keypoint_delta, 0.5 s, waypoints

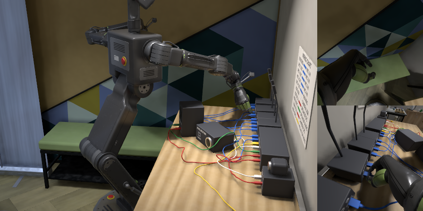R 515 748 1914, 49 87 -9, -19 1 -98, 1, tips 14 36 124, 16 60 125, 6 45 63, -10 42 56, -22 41 51. L -10 503 2404, 50 83 -23, -8 -22 -97, 10, tips 15 -29 124, 15 -64 126, 6 -44 74, -10 -41 66, -21 -39 60. Base. Camera 794, 0 35 94, 100 0 0

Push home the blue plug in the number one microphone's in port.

R506500499498500494500500502t508542476i509458473m500500501r500500500l500500500 L501500500499501504499499495t500500500i500500500m499500500r500500500l500500500 B500500500
